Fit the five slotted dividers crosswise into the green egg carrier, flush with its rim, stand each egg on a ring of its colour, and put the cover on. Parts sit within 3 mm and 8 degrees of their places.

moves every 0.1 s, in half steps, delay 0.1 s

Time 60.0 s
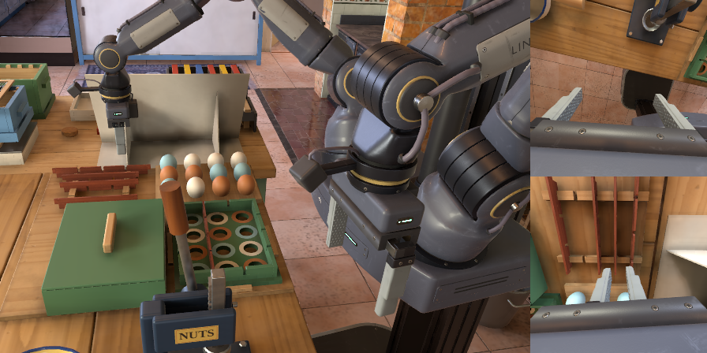C530 R423634506500600500474501596022e489532516 L535593357500600500467500595110e603500377

R474548526501512503500
R492534508499508502500
R500516500
hold
hold
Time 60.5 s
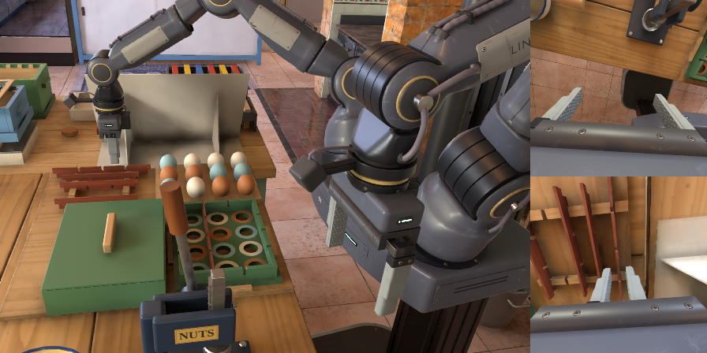C530 R418643511500600500481500598022e484542516 L535593357500600500467500595110e603500377

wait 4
R503496499
hold
hold
hold
R502518501
R502534501
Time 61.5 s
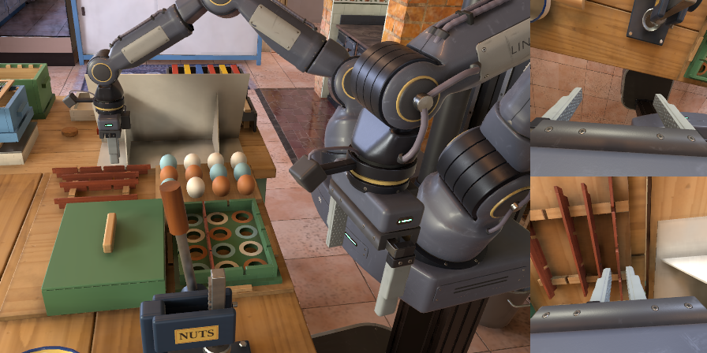C530 R418642511500600500481500598022e484541516 L535593357500600500467500595110e603500377

R502542501
R500534500
R502520501
hold
hold
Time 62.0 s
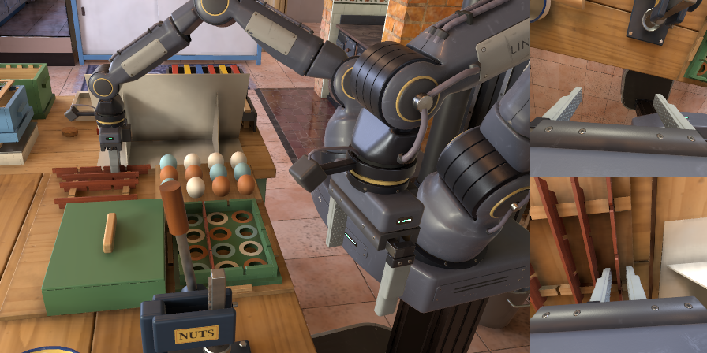C530 R418651511500600500481500598022e481546516 L535593357500600500467500595110e603500377

R503498499500500500478
hold
hold
hold
hold
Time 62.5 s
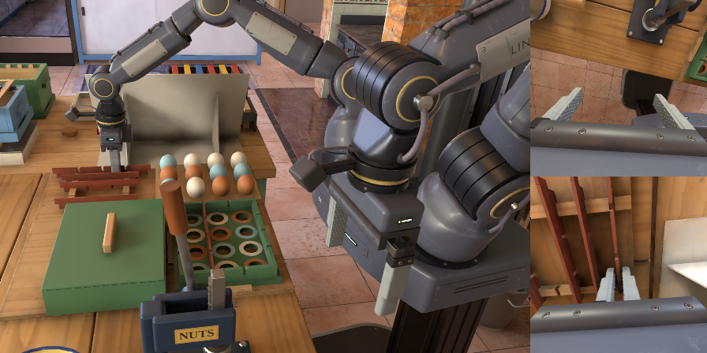C530 R418651511500600500481500598004e481546516 L535593357500600500467500595110e603500377

hold
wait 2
R502476501
R503452499500498500500
R509422493502488501500
R521412487502478501500
